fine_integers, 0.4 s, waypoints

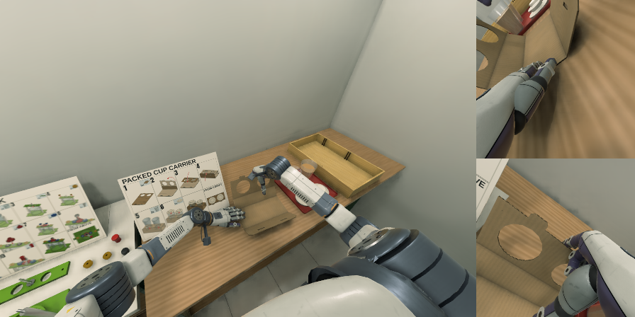R 534 -370 994, -1 -1 -100, 99 -11 -1, 76, tips 15 -12 123, 14 113 121, 6 44 74, -10 40 66, -21 39 59. L 484 -162 831, 3 -15 -99, 3 99 -15, 31, tips 55 -104 75, 27 -144 96, 4 -156 99, -18 -145 97, -39 -124 84. Base. Camera 119 -34 1606, 67 -36 -65, -47 -88 0
53436,-36955,99448,-23358,-20971,191,7551,1474,-1243,12263,1440,11262,12069,625,4354,7417,-974,4042,6559,-2141,3942,5948,48411,-16187,83064,383,31047,-2345,3114,5538,-10375,7451,2665,-14419,9612,440,-15558,9915,-1776,-14536,9698,-3921,-12393,8436,0,0,0

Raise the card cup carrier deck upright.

44108,-36206,98099,-23500,-21087,-274,5634,1480,-1253,12260,1540,9362,12669,627,4360,7347,-976,4045,6572,-2095,3946,5958,48065,-15453,80292,416,31416,-24,1579,5592,-10328,7536,2573,-13216,10841,435,-12453,12421,-1845,-14135,10067,-4104,-12251,8572,-1,0,-1
